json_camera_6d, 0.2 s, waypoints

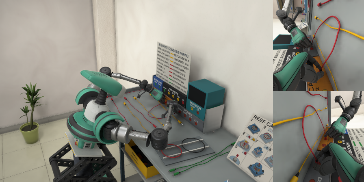R 301 159 1773, 62 51 59, -47 -37 80, 7, tips 16 31 124, 16 62 125, 7 44 71, -10 40 62, -21 39 57. L 217 94 1909, 63 50 60, -46 -38 80, 0, tips 18 -34 125, 18 -54 126, 6 -44 65, -10 -42 59, -21 -40 53. Base. Camera 948, 0 -90 -43
{"right": {"position": [0.301, 0.159, 1.773], "rotation": [-0.628, 0.778, -0.009, -0.467, -0.368, 0.804], "gripper": 0.007, "thumb": [0.016, 0.031, 0.124], "index": [0.016, 0.062, 0.125], "middle": [0.007, 0.044, 0.071], "ring": [-0.010, 0.040, 0.062], "little": [-0.021, 0.039, 0.057]}, "left": {"position": [0.217, 0.094, 1.909], "rotation": [-0.629, 0.777, 0.008, -0.461, -0.382, 0.801], "gripper": 0.000, "thumb": [0.018, -0.034, 0.125], "index": [0.018, -0.054, 0.126], "middle": [0.006, -0.044, 0.065], "ring": [-0.010, -0.042, 0.059], "little": [-0.021, -0.040, 0.053]}, "base": [0.000, 0.000, 0.000]}

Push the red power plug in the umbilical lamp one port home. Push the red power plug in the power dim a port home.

{"right": {"position": [0.298, 0.160, 1.773], "rotation": [-0.630, 0.777, -0.008, -0.466, -0.369, 0.804], "gripper": 0.016, "thumb": [0.014, 0.025, 0.124], "index": [0.015, 0.068, 0.125], "middle": [0.007, 0.044, 0.072], "ring": [-0.010, 0.040, 0.065], "little": [-0.021, 0.039, 0.059]}, "left": {"position": [0.217, 0.092, 1.910], "rotation": [-0.616, 0.787, 0.017, -0.465, -0.381, 0.799], "gripper": 0.006, "thumb": [0.017, -0.029, 0.125], "index": [0.016, -0.061, 0.126], "middle": [0.006, -0.044, 0.066], "ring": [-0.010, -0.042, 0.059], "little": [-0.021, -0.040, 0.053]}, "base": [-0.001, 0.000, 0.000]}
